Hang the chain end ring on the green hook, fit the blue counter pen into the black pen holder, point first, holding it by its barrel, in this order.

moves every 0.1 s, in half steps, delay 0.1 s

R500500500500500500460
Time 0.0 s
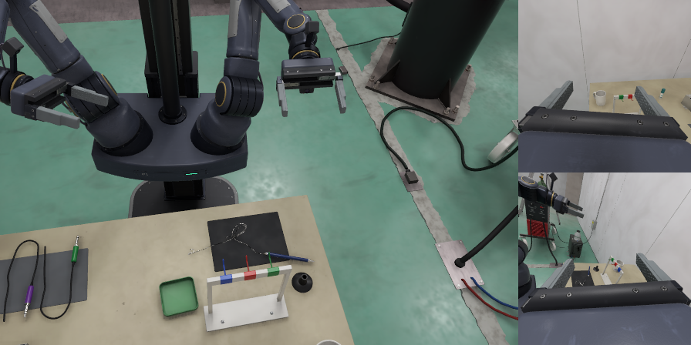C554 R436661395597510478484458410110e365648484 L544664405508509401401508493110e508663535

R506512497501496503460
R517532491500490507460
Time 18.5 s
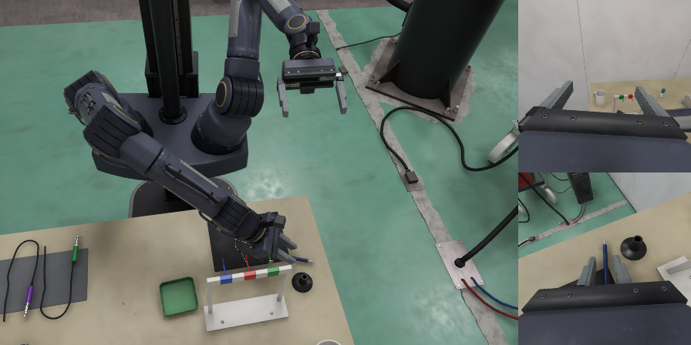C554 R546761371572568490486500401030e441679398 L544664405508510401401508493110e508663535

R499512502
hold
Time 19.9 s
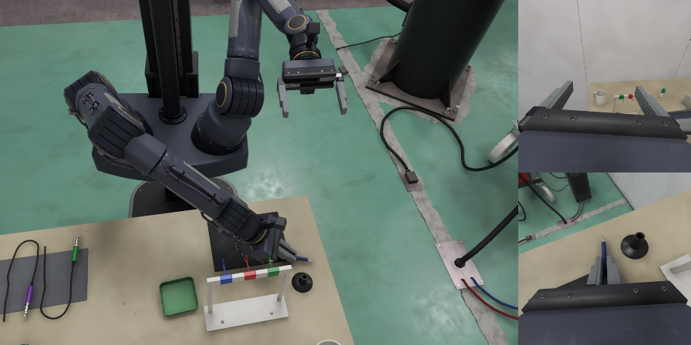C554 R546762372571569489487497401008e442679399 L544664405508510401401508493110e508663535

R491462511484480521500
R495468504481476521500
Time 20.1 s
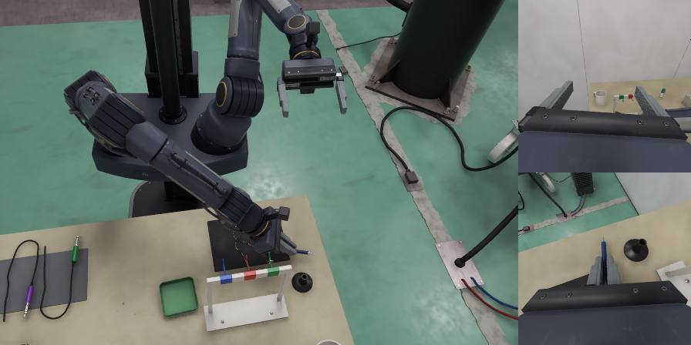C554 R545758374568573489493492401008e443675402 L544664405508509401401508493110e508663535

R496472500480476523500e513486521
R496474500480476523500
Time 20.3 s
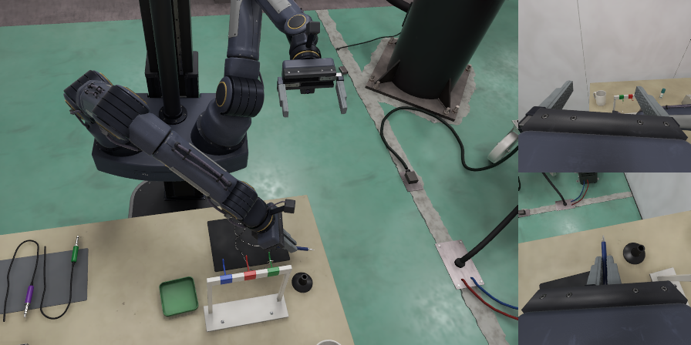C554 R545755374562577490504484401008e444672406 L544664405508509401401508493110e508663535

R495472501480476523500
R496474500479476520500
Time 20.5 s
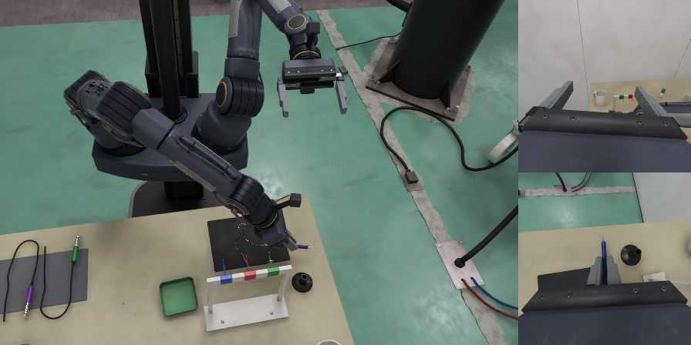C554 R545752374556582489514478403008e446671407 L544664405508510401401508493110e508663535

R496474495479476520500
R497478494480478523500
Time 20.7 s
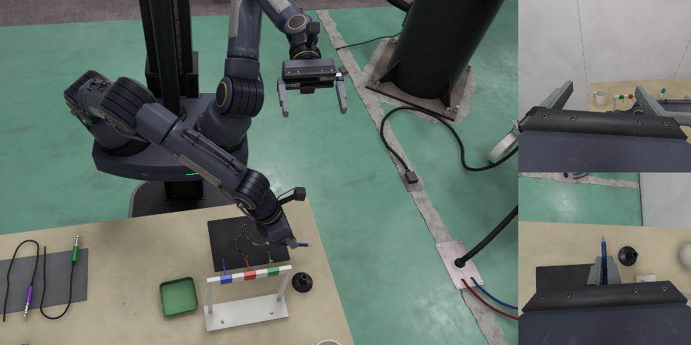C554 R544749373551585488524472407008e448670410 L544664405508510401401508493110e508663535

R500480493480478523500
R502480489480476523500
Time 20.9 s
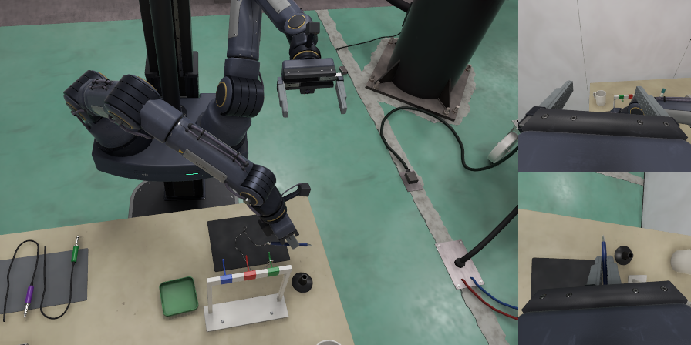C554 R544747372545588485534468412008e450670412 L544664405508510401401508493110e508663535

R501484487481476521500
R502484485481476521500
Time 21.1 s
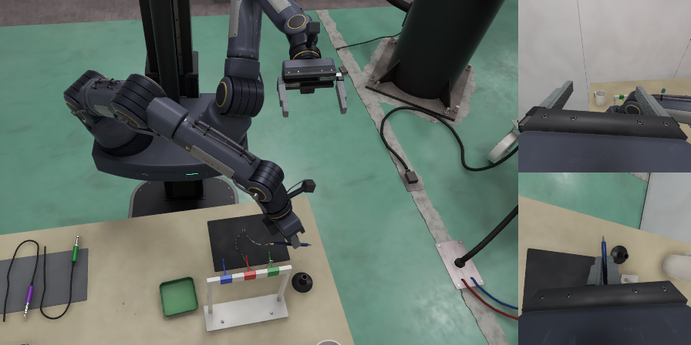C554 R544745371539590483545465418008e453671413 L544664405508510401401508493110e508663535

R502484485478476522500
R502484485478476522500
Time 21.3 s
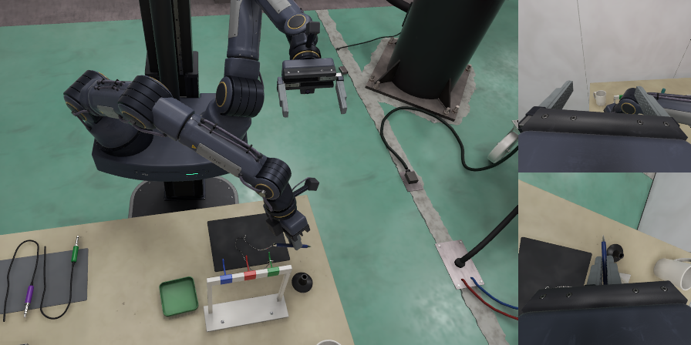C554 R545744369534592480554463424008e455672414 L544664405508510401401508493110e508663535

R504484486478476522500
R503484483481476521500
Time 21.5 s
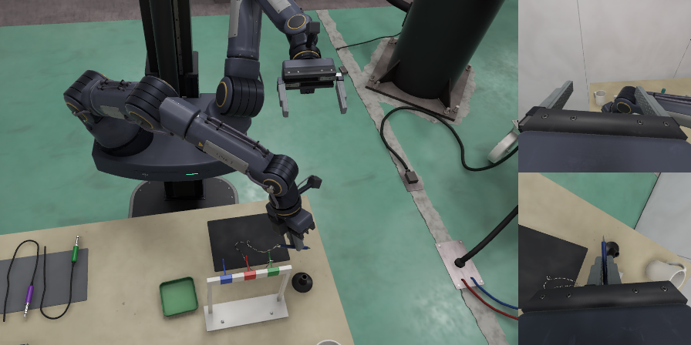C554 R545742368528593475564462433008e459674416 L544664405508510401401508493110e508663535

R503486483481478521500
R503486483481478521500
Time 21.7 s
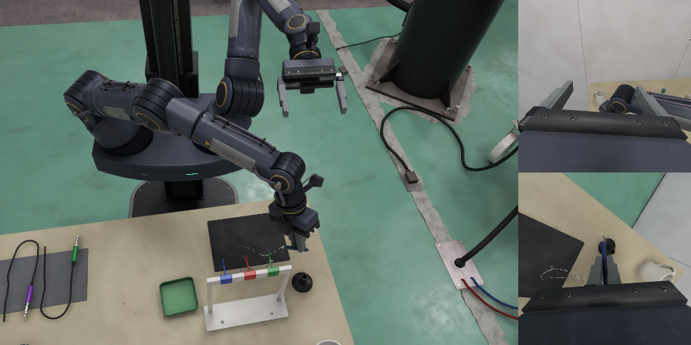C554 R546741366523593471572464441008e462676417 L544664405508510401401508493110e508663535

R505488484478476522500
R505490484478476522500
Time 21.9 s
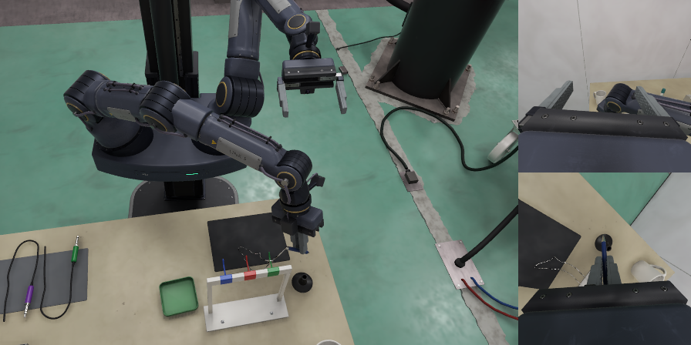C554 R546740364518592466580466450008e465679419 L544664405508510401401508493110e508663535

R505492487481476521500
R505494487481476521500
